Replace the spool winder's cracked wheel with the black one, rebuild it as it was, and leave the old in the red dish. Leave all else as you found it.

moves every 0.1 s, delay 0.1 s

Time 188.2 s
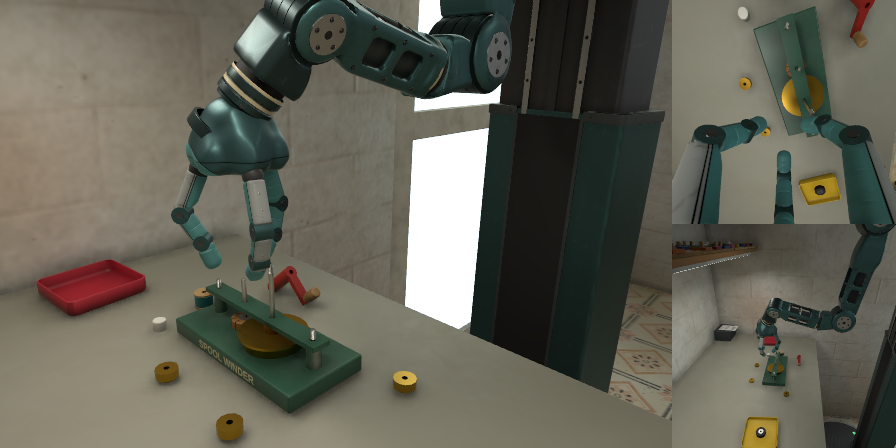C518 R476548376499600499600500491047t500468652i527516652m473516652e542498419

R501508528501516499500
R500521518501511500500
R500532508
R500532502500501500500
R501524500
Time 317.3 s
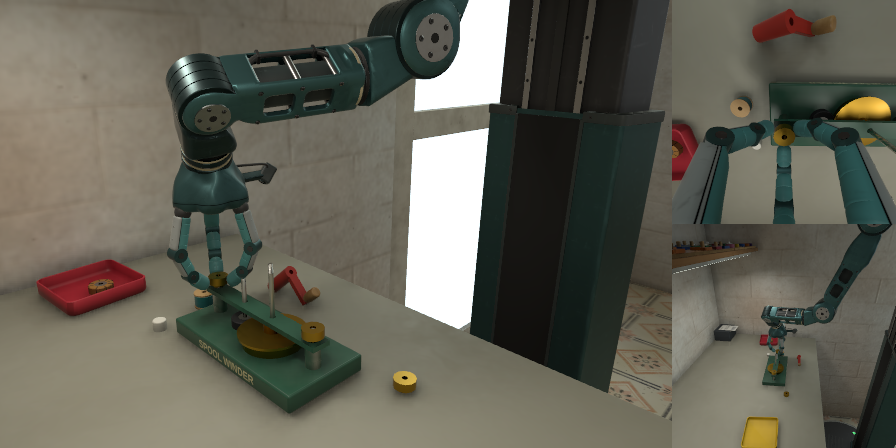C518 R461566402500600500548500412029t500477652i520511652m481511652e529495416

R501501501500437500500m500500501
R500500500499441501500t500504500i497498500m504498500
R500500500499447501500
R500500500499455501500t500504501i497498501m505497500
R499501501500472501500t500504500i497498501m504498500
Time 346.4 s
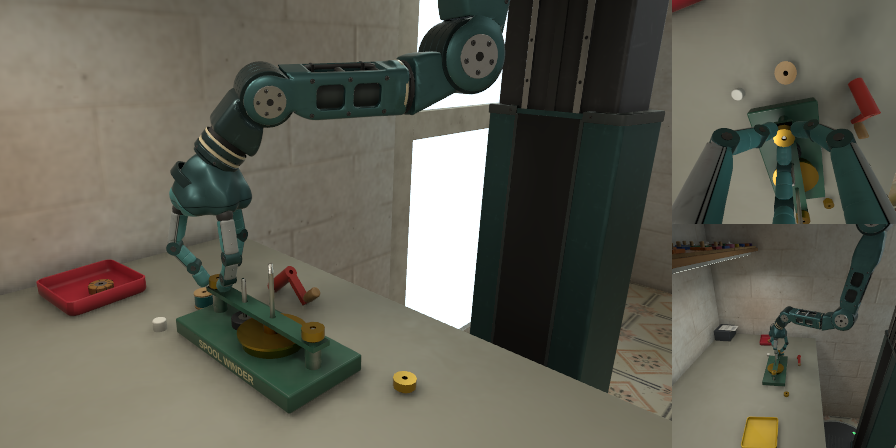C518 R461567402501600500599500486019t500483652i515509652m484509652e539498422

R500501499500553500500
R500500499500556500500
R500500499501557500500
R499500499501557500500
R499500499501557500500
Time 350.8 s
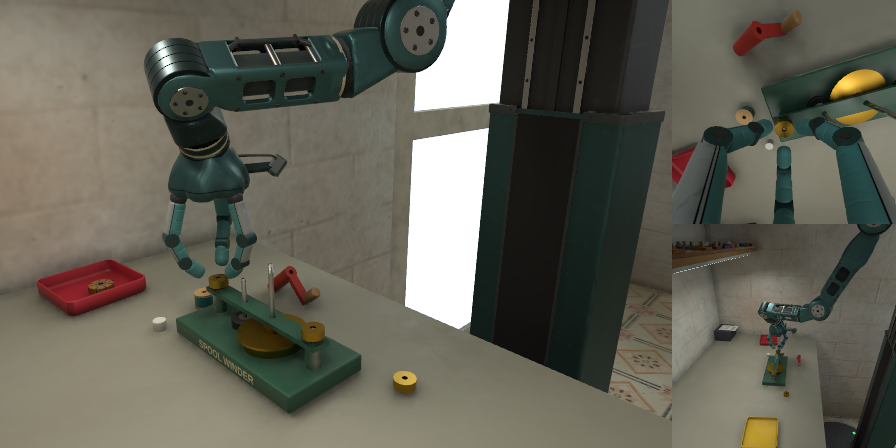C518 R461561402500600500508500400032t500476652i521512653m479512652e520492412

R503489499502487500500
R509486498505493501500
R524492498512493501500
R540501499518490502500
R547510503522487504500
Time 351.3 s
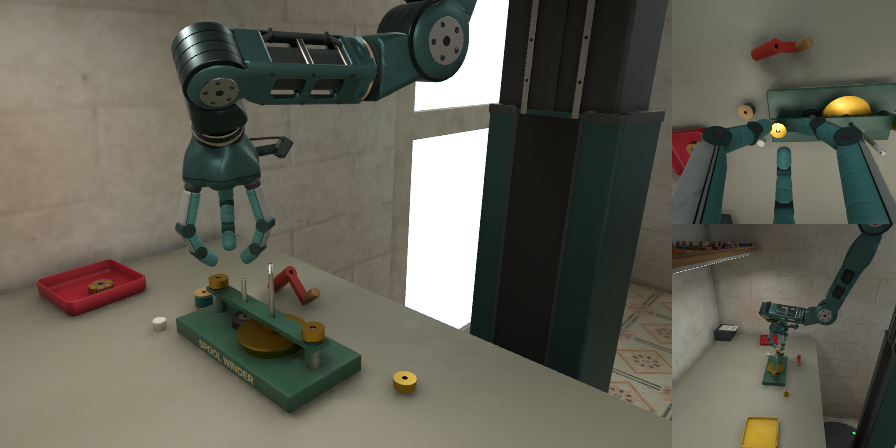C518 R472558402497598519525519405034t500475652i522513653m478513652e529495413

R545513508523485507500
R537514513522483509500
R529512516520482510500
R522511518519480511500
R516509519517479512500
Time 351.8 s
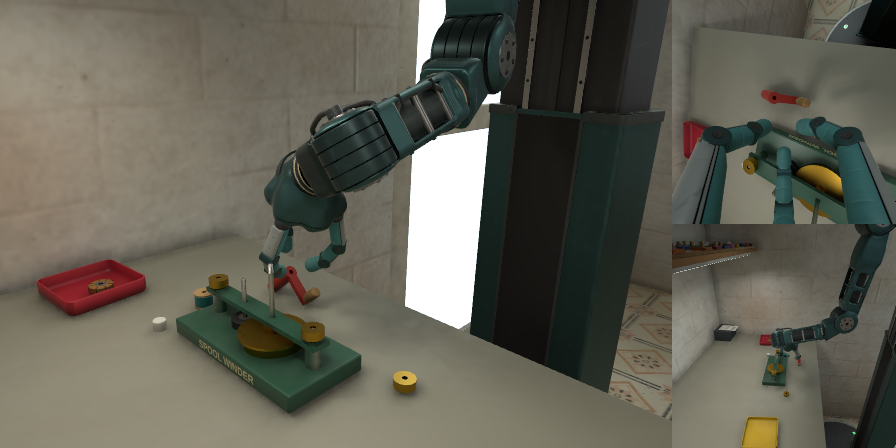C518 R488564410469582548545557432034t500475652i522513653m478513652e545498419

R510509519515478512500
R505510518512479512500
R500511515509483508500
R496511512505489505500
R496507507502495502500
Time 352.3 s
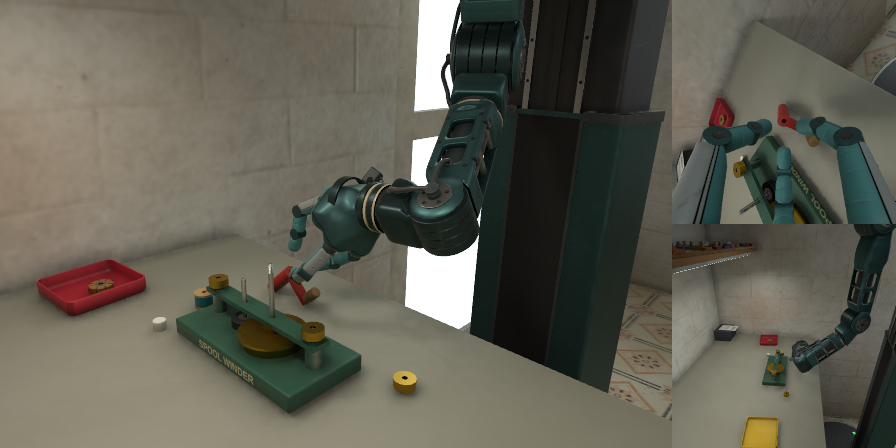C518 R488568418444567548551574456034t500475652i522513653m478513652e550499427

hold
hold
hold
hold
R497504503
R493509506
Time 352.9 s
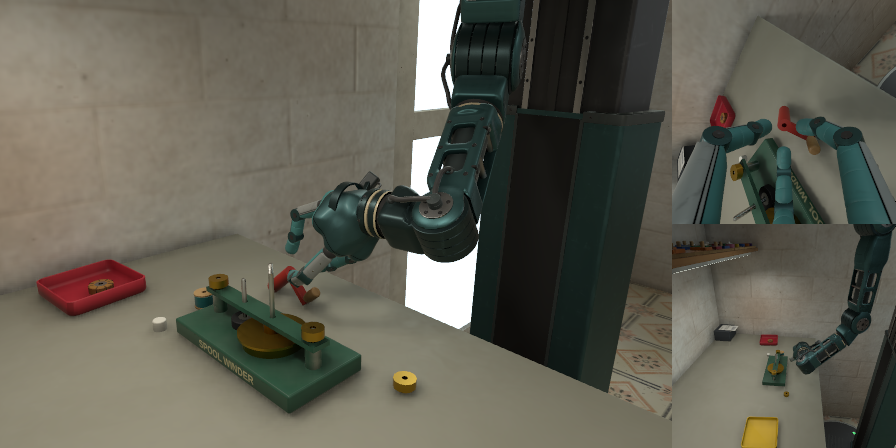C518 R488568418443567548551575457034t500475652i522513653m478513652e550499427

R490511508500499500500
R490512508
R490512509
R490512508
R490511508
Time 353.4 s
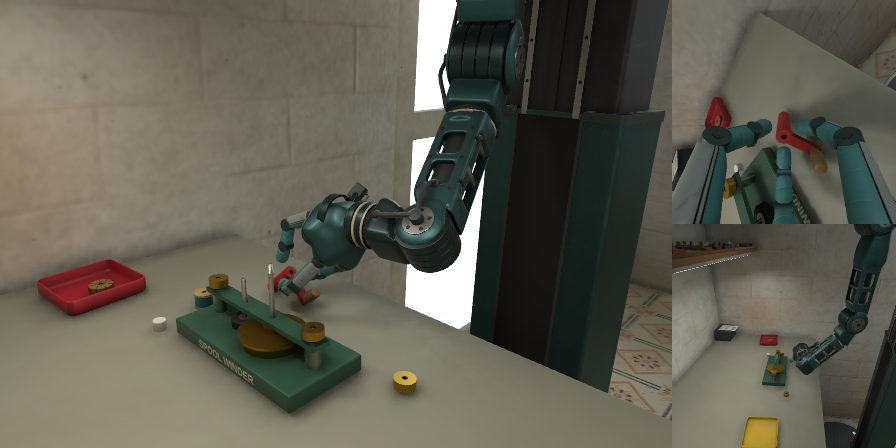C518 R482575423442567547551575458034t500475652i522513653m478513652e548499423

R492509507t500503500i497499500m502499500
R495505504t500508500i493496500m507496500
Rt500502499i498499499m502499499
R500500500t500506498i492495497m508495497
Rt500503500i497498500m503498500
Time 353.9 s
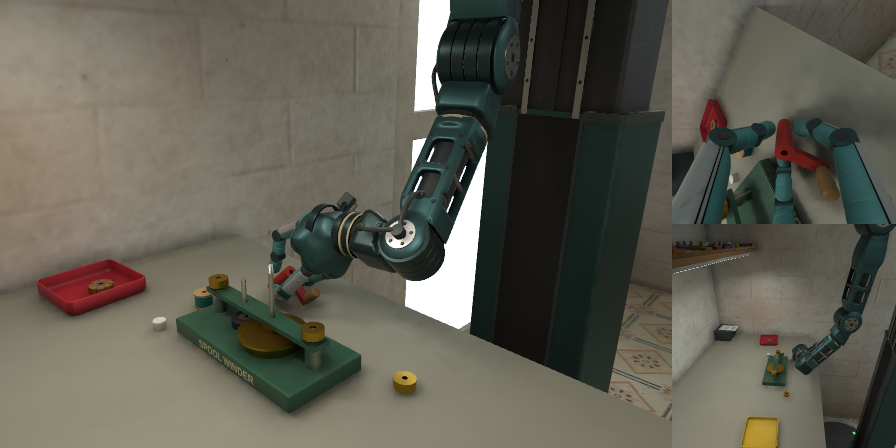C518 R480578425442567547551574457024t500480652i517510652m483510651e545498420

Rt500503501
Rt500502501i498499501m501499501
Rt500501500i499499500
Rt500506497i492495496m508495496
Rt500511494i485492491m514492491
Rt500514493i483490489m517490489
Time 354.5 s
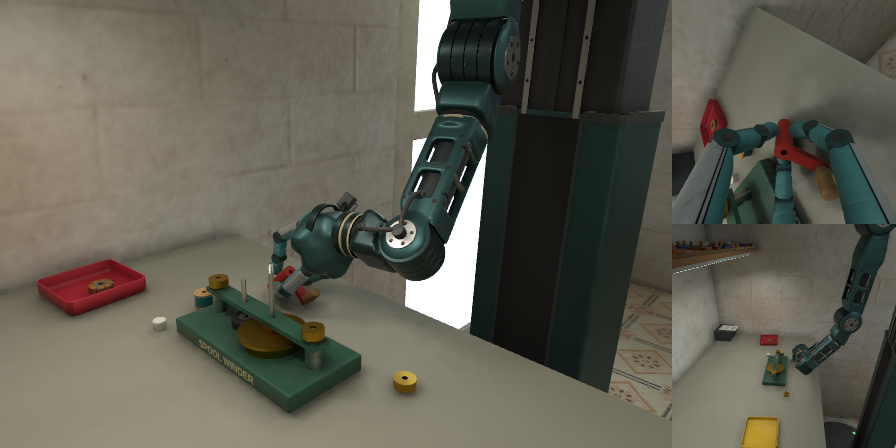C518 R480578425442567547551575458015t500484651i513508652m487508651e546498420

Rt500512494m516491490
hold
hold
R500495500
R500488499500501499500
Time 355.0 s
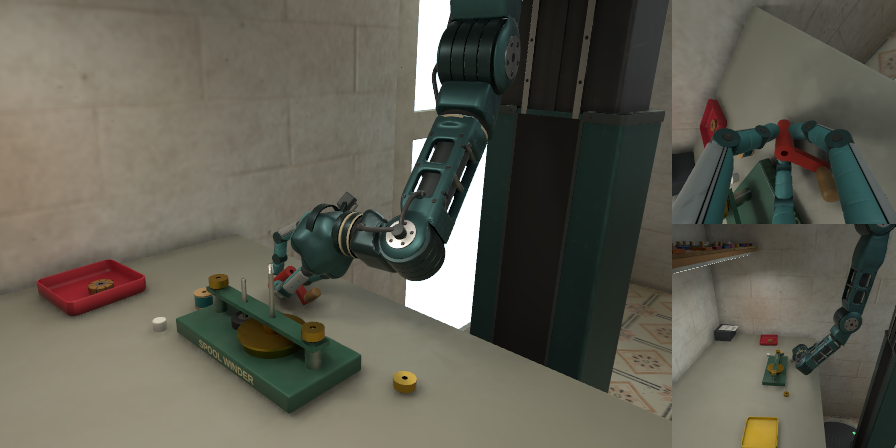C518 R480576425442567547551574457014t500485651i513508651m487507651e546499421

R499483497499503498500
R498481492497505496500
R497475479492510489500
R496468465487513482500
R497465455483509478500
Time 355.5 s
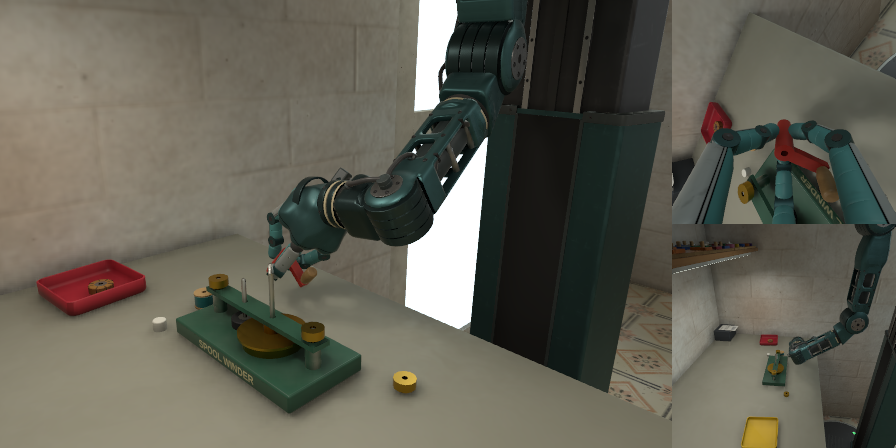C518 R479564414463582544556557440014t500485651i513508651m487507651e549499425

R499466452482503477500
R501467453481497478500
R500466455482492481500
R501465457482487483500
R501466459482484486500
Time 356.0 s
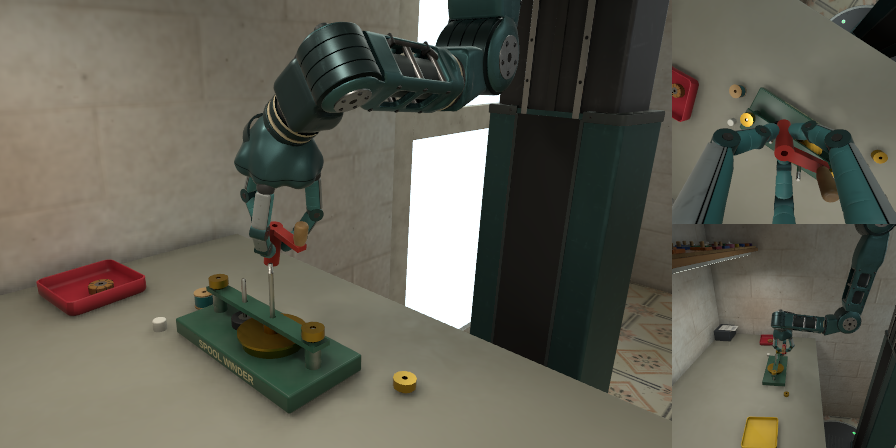C518 R481547390493599512577513437014t500485651i513508651m487507651e544498420

R501478468486485490500
R501491479491489494500
R501499490495494497500
hold
hold
